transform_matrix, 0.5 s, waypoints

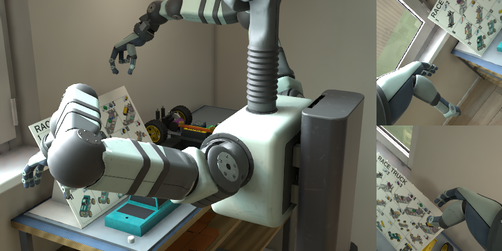R 595 -242 349, -7 31 -95, 99 14 -3, 34, tips 12 16 104, 20 63 106, 5 63 105, -8 34 55. L 442 258 213, 0 1 -100, -98 17 1, 81, tips 13 16 99, 17 -95 101, 4 -96 102, -11 -96 99. Base. Camera -376 1082 772, 46 -82 -35, -87 -49 -1
right matrix: -0.129 0.989 -0.071 0.595 0.938 0.145 0.314 -0.242 0.321 -0.026 -0.947 0.349; gripper: 0.034; thumb: 0.012 0.016 0.104; index: 0.020 0.063 0.106; middle: 0.005 0.063 0.105; ring: -0.008 0.034 0.055
left matrix: -0.174 -0.985 -0.004 0.442 -0.985 0.174 0.008 0.258 -0.007 0.005 -1.000 0.213; gripper: 0.081; thumb: 0.013 0.016 0.099; index: 0.017 -0.095 0.101; middle: 0.004 -0.096 0.102; ring: -0.011 -0.096 0.099
base: 0.000 0.000 0.000

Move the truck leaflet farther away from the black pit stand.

right matrix: 0.270 0.940 -0.208 0.646 0.788 -0.091 0.609 -0.173 0.554 -0.328 -0.765 0.322; index: 0.020 0.062 0.105
left matrix: -0.174 -0.985 -0.005 0.442 -0.985 0.174 0.007 0.258 -0.006 0.006 -1.000 0.213; index: 0.018 -0.096 0.100; middle: 0.003 -0.097 0.101; ring: -0.010 -0.096 0.099
